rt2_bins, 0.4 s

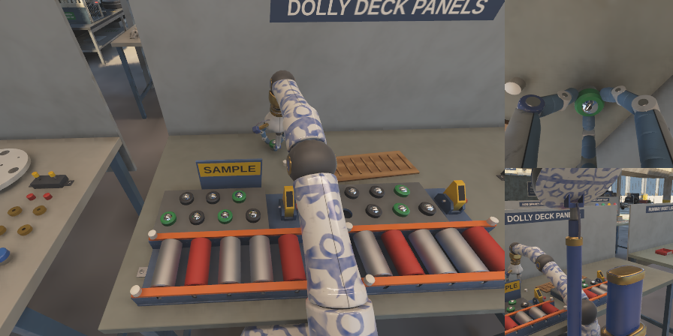R 725 30 880, 16 1 -99, 99 5 16, 34, tips 0 -24 146, 22 13 146, -22 12 147. Base. Camera 23 147 1418, 73 -3 -69, -5 -100 0

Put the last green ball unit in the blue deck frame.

0 125 126 142 128 127 132 221 128 128 128 128 128 128 128 128 128 128 128 128
